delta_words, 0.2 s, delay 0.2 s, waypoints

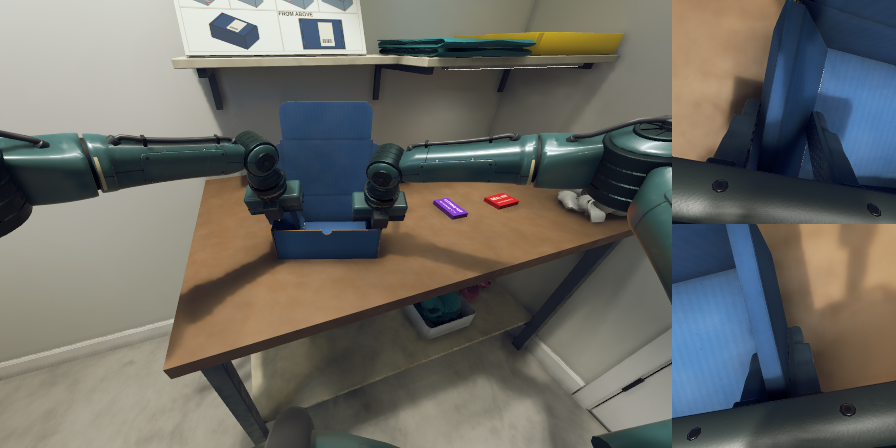R 90 367 472, 0 95 33, 100 -1 1, 9. L -117 344 468, 10 94 31, 99 -10 0, 40. Base. Head -9 36. Camera 391, 0 59 81, 100 0 0

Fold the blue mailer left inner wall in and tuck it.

R left 1 down 4 tipaway 1 close 2 L down 15 away 1 tipaway 2 ccw 1 tipleft 4 close 14 B500500500
